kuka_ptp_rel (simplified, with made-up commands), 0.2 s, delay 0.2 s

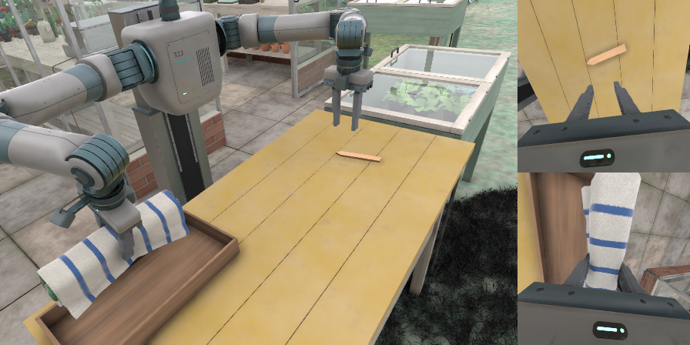R joints 104 71 -106 90 -79 108 -72, 475 -564 132, -37 0 -93, -93 -2 37, 58. L joints 91 29 -83 93 -88 98 -25, 637 127 152, 0 1 -100, 100 1 0, 50. Torso joints 639. Base. Camera 1078 -732 636, -58 60 -56, 76 64 -9

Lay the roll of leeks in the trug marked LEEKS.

R: PTP_REL {A1 -2.13, A2 0.49, A3 -0.58, A4 1.83, A5 -0.70, A6 -2.49, A7 0.32}
R: GRIP(52.8)
